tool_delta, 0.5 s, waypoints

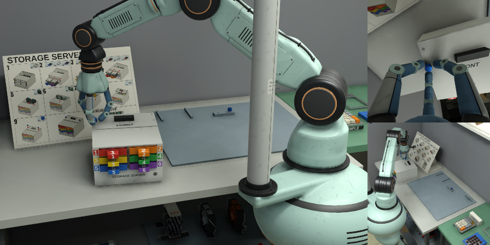R -251 620 1336, 0 100 -1, 82 -1 -57, 22, tips 0 -19 147, 16 9 146, -17 9 146. Base. Camera 763, 1 43 90, 100 -2 0

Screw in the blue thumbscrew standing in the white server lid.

R500500500500500498490t500505500i495497501m505497500 B500500500
